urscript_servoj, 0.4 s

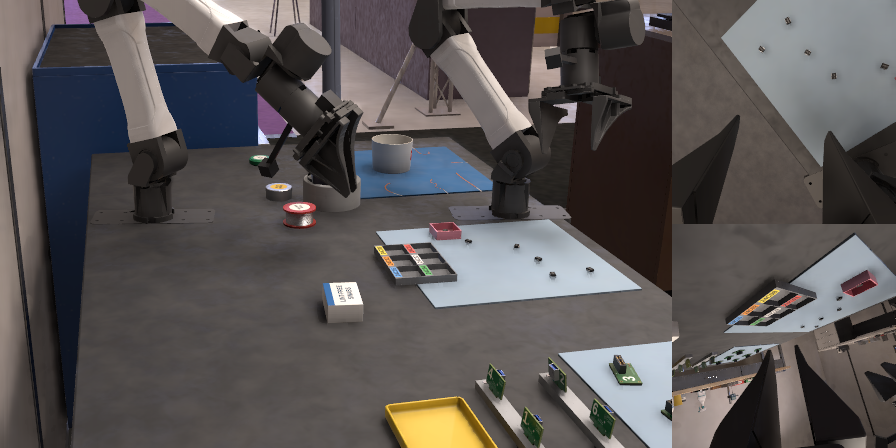R joints 60 -17 137 9 87 3, 225 6 97, 34 70 -63, -87 49 8, 20. L joints -46 -44 128 81 75 93, 216 338 159, 35 0 -93, -63 -74 -24, 75. Camera 1500 -99 502, -94 7 -34, 7 100 1
servoj([1.0429, -0.2961, 2.3880, 0.1564, 1.5138, 0.0512]) # right
rq_move(188) # right
servoj([-0.8102, -0.7599, 2.2283, 1.4187, 1.3092, 1.6238]) # left
rq_move(0) # left

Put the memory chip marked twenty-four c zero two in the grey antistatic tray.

servoj([1.2674, -0.0011, 2.1785, 0.0974, 1.6132, 0.1068]) # right
rq_move(198) # right
